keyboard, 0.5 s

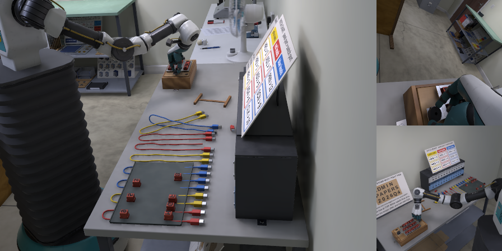R -100 642 1728, 0 100 0, -64 0 77, 13, tips 15 27 124, 15 66 126, 7 44 74, -10 40 66, -21 39 60. Base. Camera 1570, -3 48 88, 100 7 0

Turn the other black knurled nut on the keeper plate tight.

> f1 e13 x13 thumb 1 12 -4 index 2 -14 -5 middle 0 0 -3 ring 0 0 -3 little 0 0 -3
